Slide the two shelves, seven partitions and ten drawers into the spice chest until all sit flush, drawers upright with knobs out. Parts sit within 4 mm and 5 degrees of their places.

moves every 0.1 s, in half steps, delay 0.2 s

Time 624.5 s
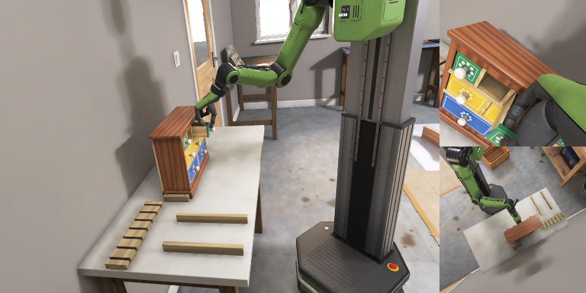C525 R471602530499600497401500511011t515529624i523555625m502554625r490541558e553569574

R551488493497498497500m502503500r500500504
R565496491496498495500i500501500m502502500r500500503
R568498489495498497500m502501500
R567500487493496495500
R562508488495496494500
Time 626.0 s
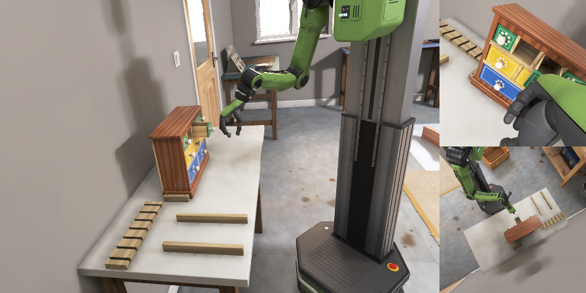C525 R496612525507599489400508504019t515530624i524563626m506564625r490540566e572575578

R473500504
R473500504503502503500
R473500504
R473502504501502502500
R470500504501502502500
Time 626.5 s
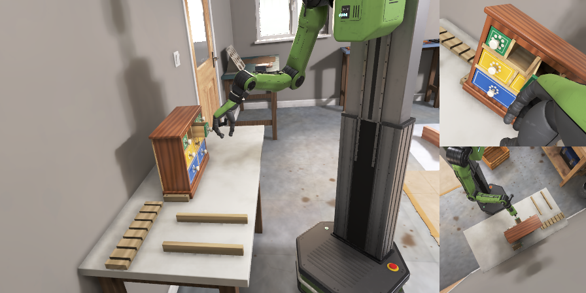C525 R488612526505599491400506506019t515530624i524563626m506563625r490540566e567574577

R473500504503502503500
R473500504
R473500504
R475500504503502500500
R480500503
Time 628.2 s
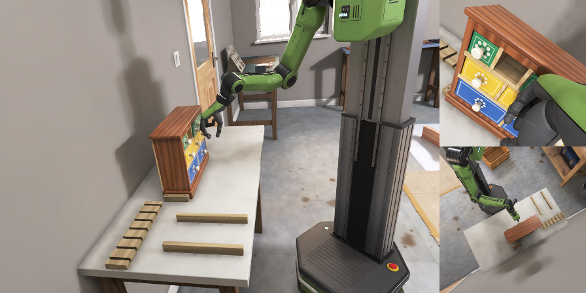C525 R476613528502600494400503509019t515530624i524563626m506563625r490540566e558572574

hold
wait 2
R497500500
R496500501
hold
R498500501500500500500
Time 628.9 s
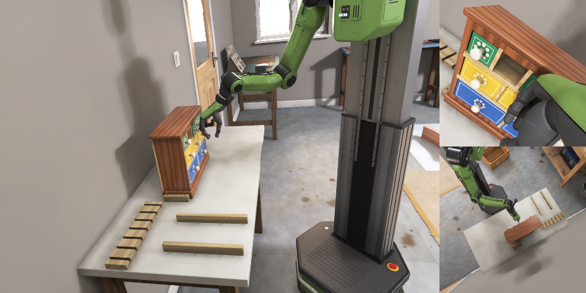C525 R475613528502600494400502509019t515530624i524563626m506563625r490540566e558572574

R500500500
hold
hold
R497500500
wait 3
R496500501
R494500502
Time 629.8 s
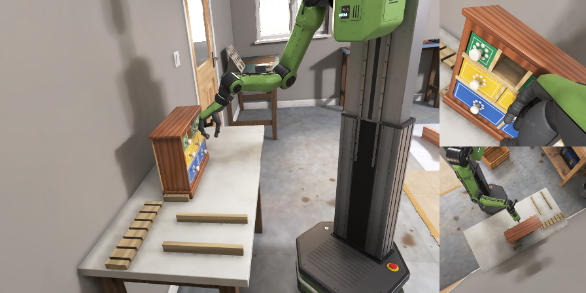C525 R474613528502600494400502509019t515530624i524563626m506563625r490540566e557571574

hold
Rm500502500
Rm500503500
hold
R502500499m501504501
R522500495m501505501
R545502492497498497500
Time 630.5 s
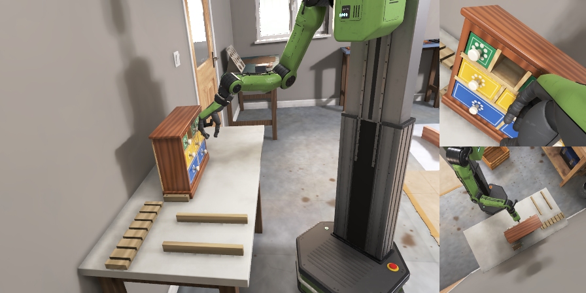C525 R474613528501600494400502509018t515530624i524563626m506562625r490540566e557571574

R552500491496498495500m499500500
R549500491497498497500m499498500
R538500493497498497500
R526500494
hold
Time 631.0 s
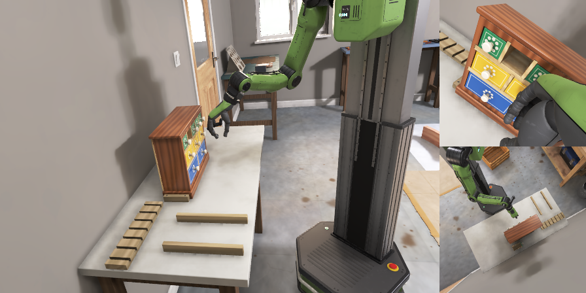C525 R485613527504600492400505507020t515529624i524563626m506565625r490540566e564573576

R503502497
R500500497500500500500
hold
R502500499
hold
R494492505500500503500
R483474514501500507500
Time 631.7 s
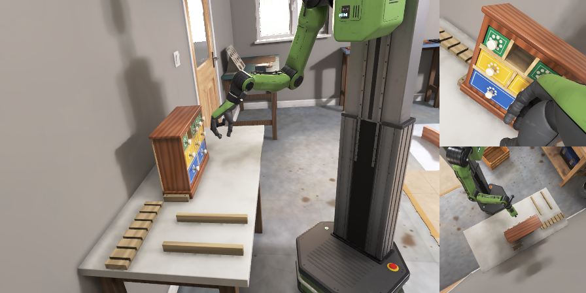C525 R487613526505599491400506506019t515529624i524563626m506564625r490540566e566574577

R472454525503502513500
R464436534503502520500
R454424542503500526500
R448416544504496530500
R445412544503494533500
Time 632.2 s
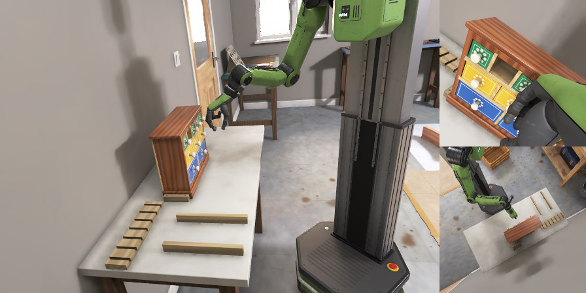C525 R481603531495600493400496507019t515529624i524563626m506564625r490540566e562571583

R443412544505490535500
R437416543506486536500
R431422545506480536500
R422432550508472535500
R416446555512464531500
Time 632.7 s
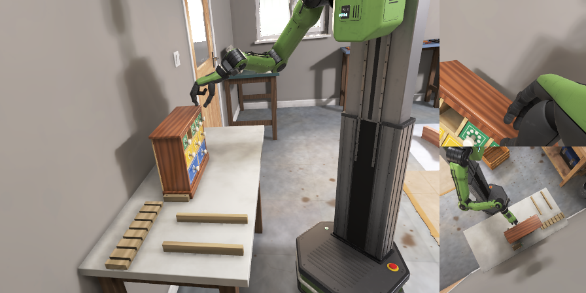C525 R465580543466594495406466499019t515530624i524563626m506564625r490540566e552556602

R413456564513460526500
R415466573515458519500
R425472583516458513500
R440474589515460509500
R466482560509474505500
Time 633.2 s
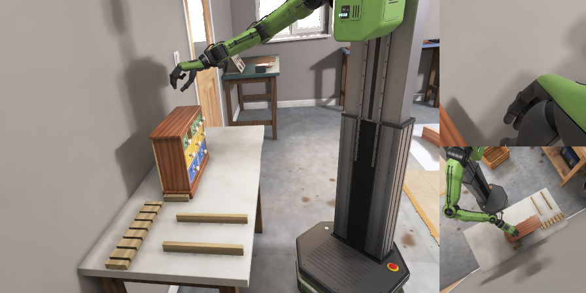C525 R443566560445583490424445465019t515530624i524563626m506564625r490540566e542525621

R491492520504490502500
hold
hold
hold
R500500500
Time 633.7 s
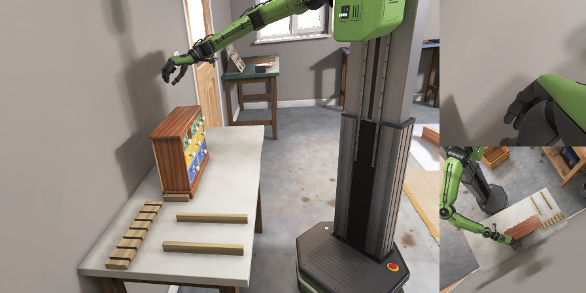C525 R434563572444582485435446447019t515530624i524563626m506564625r490540566e538513623

R502500499 B501500498
R502500499 B508500488
B519500473
R496502498 B526499463
R493504498 B525499465
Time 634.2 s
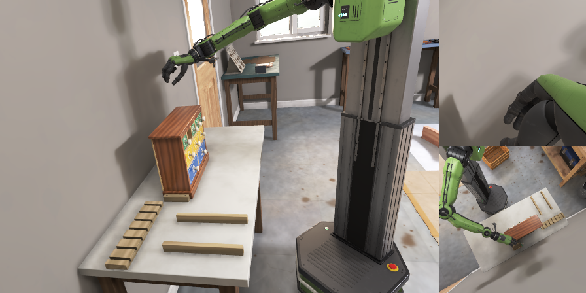C525 R434562574444581486434445448019t515530624i524563626m506564625r490540566e538513624

B515500480
B508500502
R511494501 B512500523
R507494497 B521501541
R493502488 B529501555
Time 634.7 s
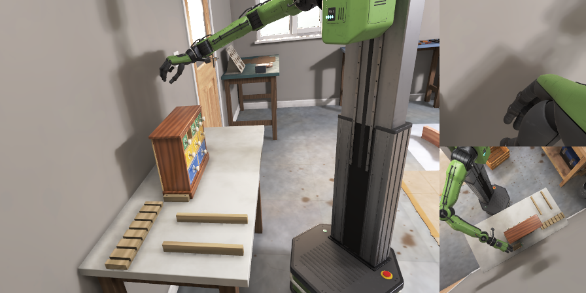C525 R429563585443582490430446454019t515530624i524563626m506564625r490540566e538513626

R485508484 B533502560
B532502558
B526501547
B517501529
B507500512
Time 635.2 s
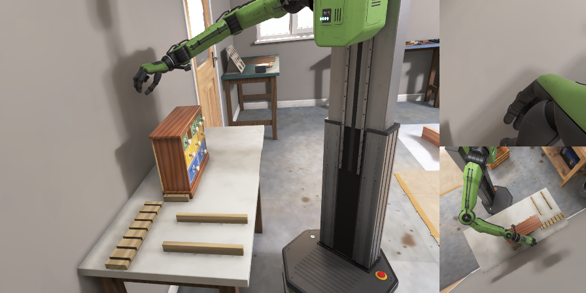C525 R409563538446582480440446441019t515530624i524563626m506564625r490540566e509513600

R503496510
R499500508
hold
hold
hold
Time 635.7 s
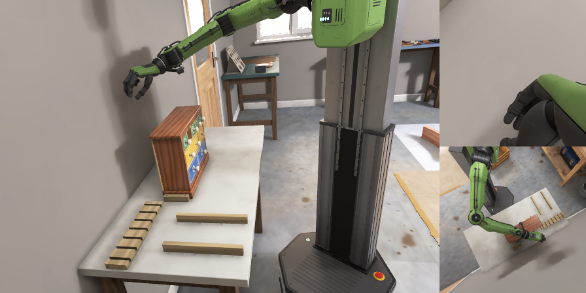C525 R406562526447581477443445438019t515530624i524563626m506564625r490540566e501513592

hold
hold
hold
hold
R498500501
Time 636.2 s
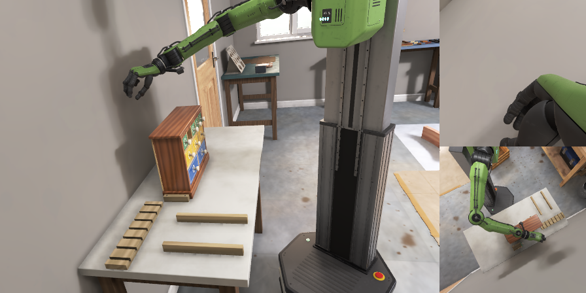C525 R406562526447582477443445438019t515530624i524563626m506564625r490540566e501513592

hold
R500500503500502500500
hold
R500500500
hold
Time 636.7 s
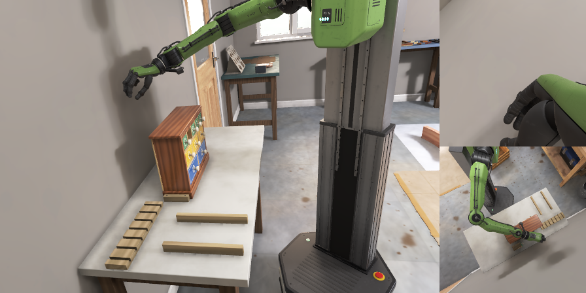C525 R406563526447582477443446439019t515530624i524563626m506564625r490540566e501513592

hold
hold
R502498499
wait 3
R502502499
R502506499e500508500
R500512500e500514500
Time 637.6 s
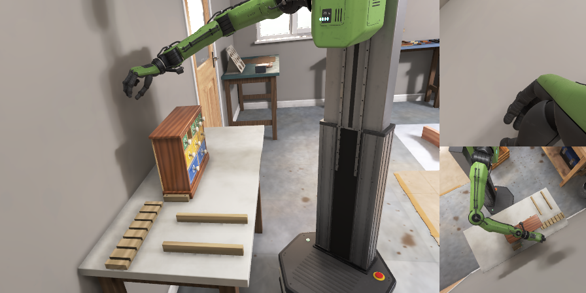C525 R406563526447582477443446439019t515530624i524563626m506564625r490540566e501513592

R500520500e500520500
R500526500e500526500
R499534498e500534500
R499540498e500540500
R500546500e500546500
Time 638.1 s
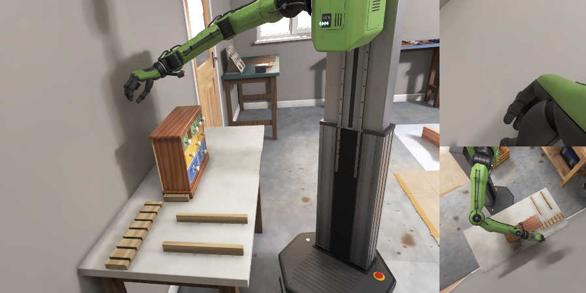C525 R406567526447582477443446439019t515530624i524563626m506564625r490540566e501517592

R500550500e503552500
R500556500e504560499
R499552498e503556500
R499546498e502548499
R499542498e500542500
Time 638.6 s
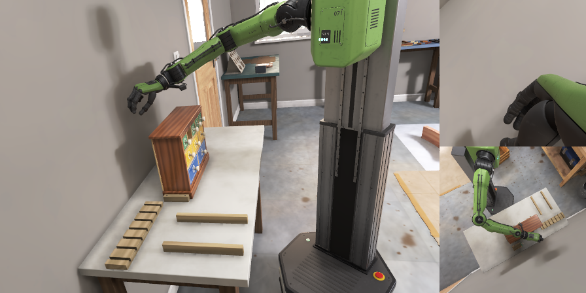C525 R406580527446581477443445439019t515530624i524563626m506564625r490540566e502531592

R499546498e500546500
R499546498e500546500
R499544498e500546500
R499544498e500544500
R499546498e500546500
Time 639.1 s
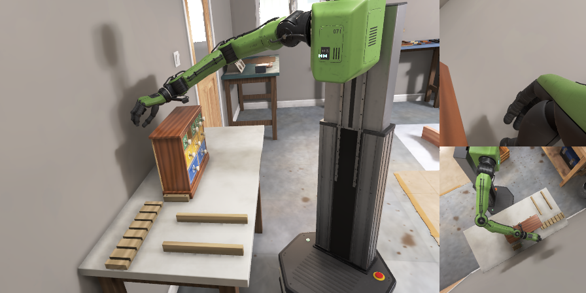C525 R406593527446581477443445439019t515530624i524563626m506564625r490540566e502543592

R499546498e500546500
R499546498e500548500
R499546498e502548499
R499544498e500544500
R499556498e503556500
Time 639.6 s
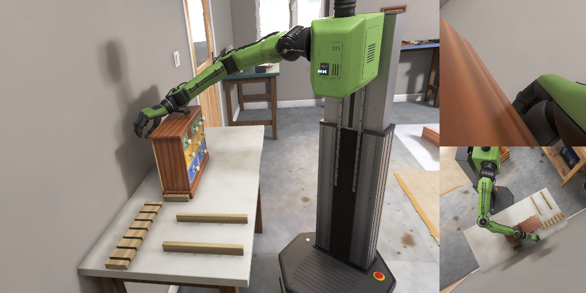C525 R406605526446581477443445439019t515530624i524563626m506564625r490540566e502556592

R495570497e513590500
R490582498e525632503
R486498498493502508500
hold
R487486493486502514500
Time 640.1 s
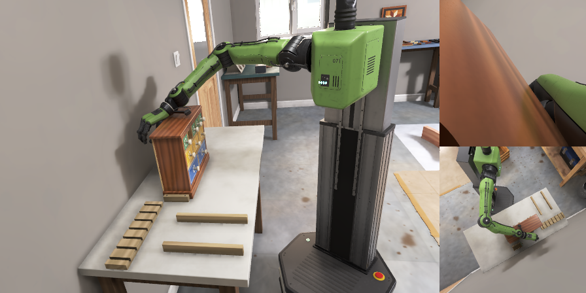C525 R409611527457589486439460431019t515530624i524564626m506564625r490540566e496544589

hold
hold
R494490499
R498484501e519538518
R497470500e510500510
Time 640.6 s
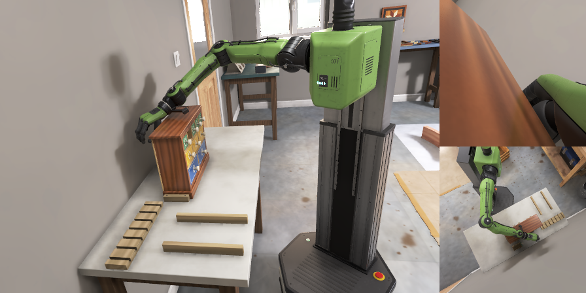C525 R407610527458589484439459433019t515530624i524564626m506564625r490540566e495544589

R499456498e505472503
R502448499e500456500
R503446500e499452498
R504452502e500456500
R503456503e500458500
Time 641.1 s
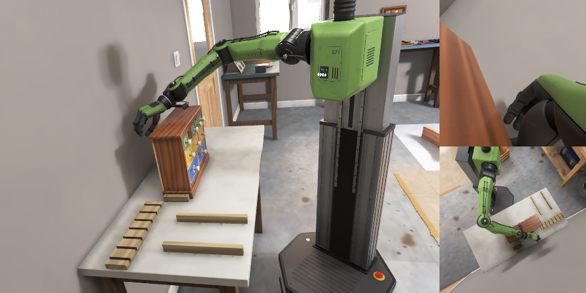C525 R407601526453587482440454434019t515530624i524564626m506564625r490540566e497540590

R503462503e503466503
R504476502e505480503
hold
hold
hold
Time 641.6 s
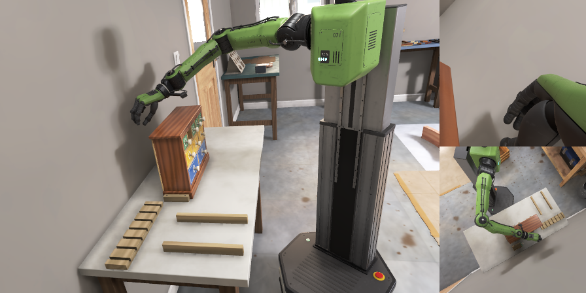C525 R407590527453586482441454434019t515530624i524564626m506564625r490540566e498530591

hold
hold
R502502509500492497500
R501508520498484494500
R503510533498476491500
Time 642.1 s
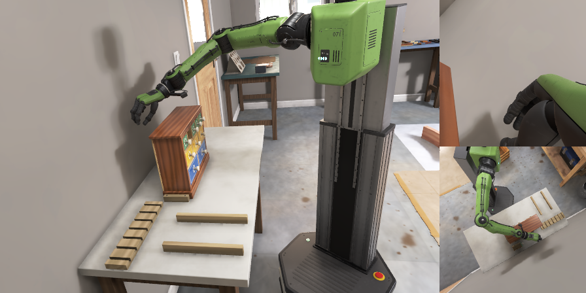C525 R407590527453586482441454434019t515530624i524564626m506564625r490540566e498530591

R511510542498470488500
R518504547497470487500
R524500550497470487500
R526496546498472488500
R524492540500478490500
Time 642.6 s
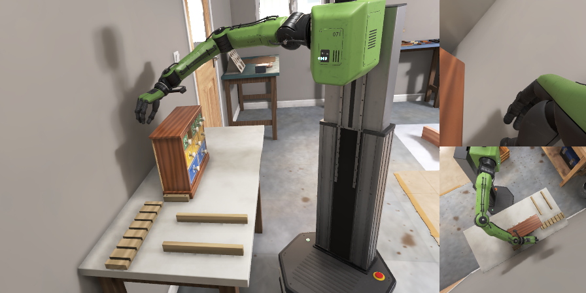C525 R410592536465589471453457423019t515530624i524564626m506564625r490540566e497529591

R521492532499484493500
R516494523499488493500
R512496511
hold
R502500499500500500500
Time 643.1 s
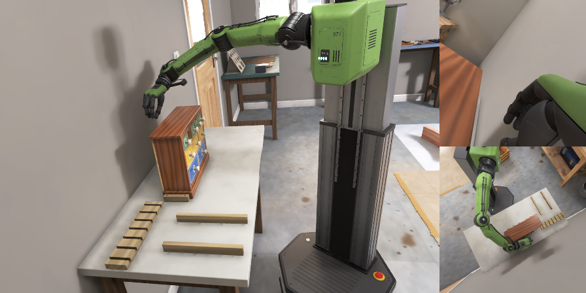C525 R416591545479591464465459416019t515530624i524564626m506564625r490540566e497527590

hold
R501498502
R505494519502494499500
R510488541500490497500
R513482561502488496500
R516476574503488495500
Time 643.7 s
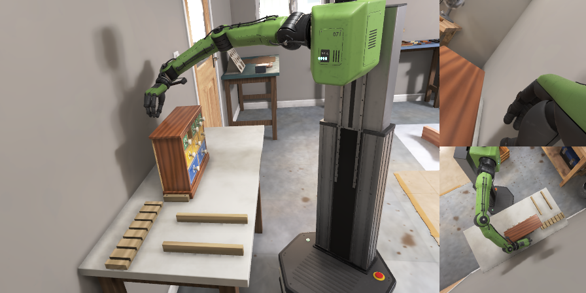C525 R417590547481591464467460415019t515530624i524564626m506564625r490540566e497527590

R515472580505490496500
R514470581506494501500
R507468582508498504500
R504468582511502504500
R500470574509504505500
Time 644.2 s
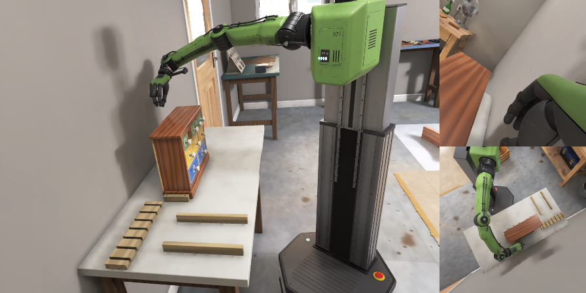C525 R421584567486593465473463411019t515530624i524564626m506564625r490540566e496526590

R497474564509506508500
R496480549508508507500
R495486535507506505500
hold
R498498504
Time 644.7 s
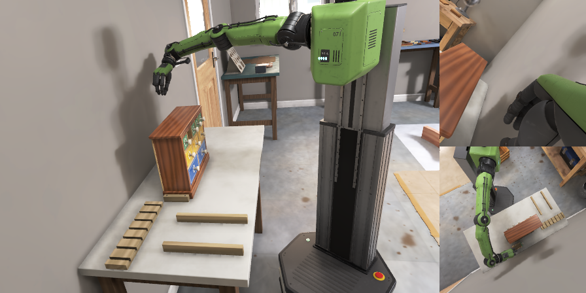C525 R421577586479594474471468410019t515530624i524564626m506564625r490540566e496526589

R500500500502500499500
hold
R500500500500500500500
hold
R500504500
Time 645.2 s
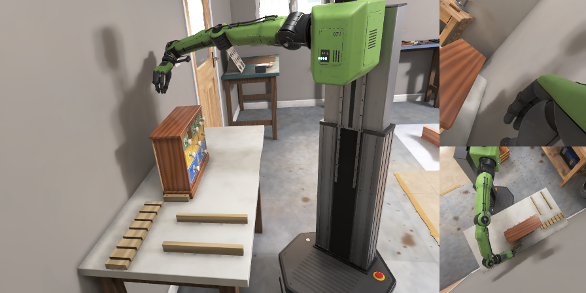C525 R420576588478594476470470409019t515530624i524564626m506564625r490540566e496526589

R500512500e500514500
R500522500e500526500
R500532500e500534500
R499540498e500538500
R500548500e501544502
R500554500e501548502
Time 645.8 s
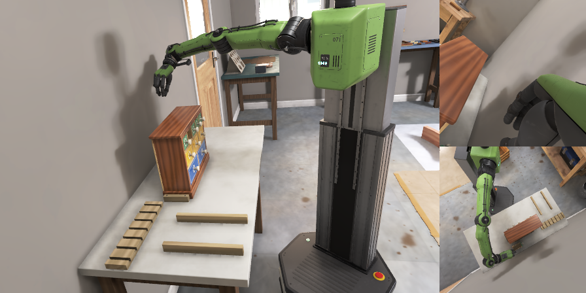C525 R420580588478594476470470409019t515530624i524564626m506564625r490540566e496530589

R500552500e501546502
R500548500e501546502
R500542500e500544500
R500544500e500544500
R499544498e500544500
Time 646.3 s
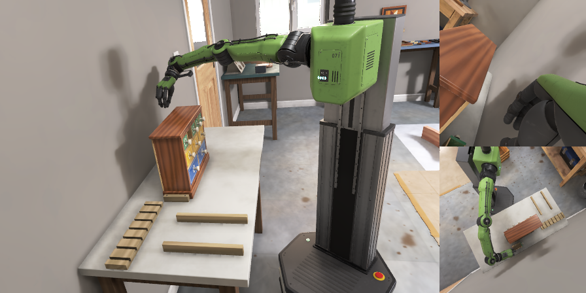C525 R420594588477594476470470409019t515530624i524564626m506564625r490540566e496543590

R500546500e500544500
R500544500e500544500
R500544500e500544500
R500544500e500544500
R500546500e500546500
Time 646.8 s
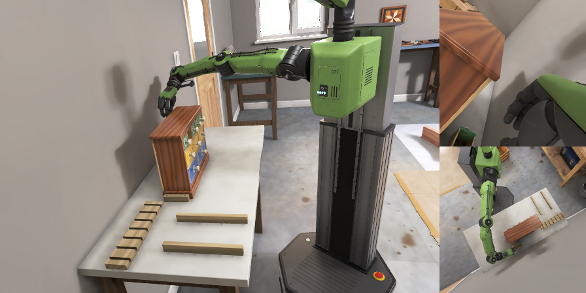C525 R420607588478594476470470409019t515530624i524564626m506564625r490540566e496556590

R500546500e500544500
R500544500e500544500
R500544500e500544500
R500542500e500544500
R500544500e500544500
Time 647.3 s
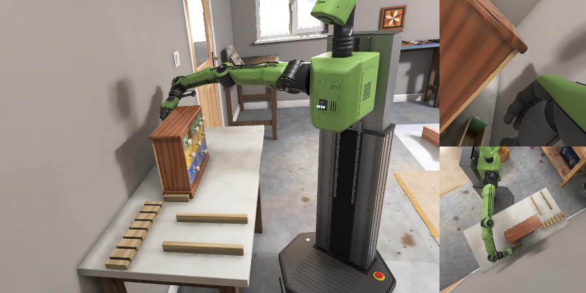C525 R420619588477594476470470409019t515530624i524564626m506564625r490540566e496568590

R499546498e500544500
R500546500e500544500
R500542500e500542500
R500534500e499540498
R500526500e499532498
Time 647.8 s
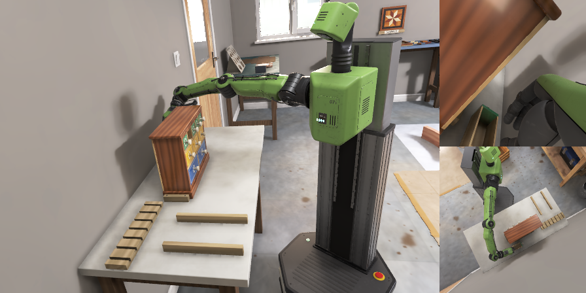C525 R420632588477594476470470409019t515530624i524564626m506564625r490540566e496581590

R500516500e499520498
hold
hold
hold
hold
